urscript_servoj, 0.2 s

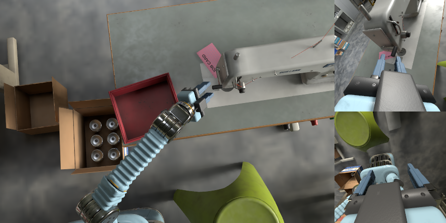R joints -57 18 -48 56 -8 115 6, 424 -202 950, 0 0 -100, 0 -100 0, 94. L joints 64 -1 28 72 -14 39 -43, 469 658 946, 66 52 -53, 19 -81 -56, 30. Torso joints 235. Camera 305 423 1962, 3 18 -98, 99 -14 0
servoj([-0.9876, 0.3054, -0.8427, 0.9776, -0.1327, 2.0106, 0.1085]) # right
rq_move(0) # right
servoj([1.1134, -0.0202, 0.4868, 1.2489, -0.2451, 0.6866, -0.7545]) # left
rq_move(175) # left
set_torso([0.235])

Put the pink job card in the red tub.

servoj([1.1266, -0.0523, 0.4756, 1.3000, -0.2531, 0.6229, -0.5676]) # left
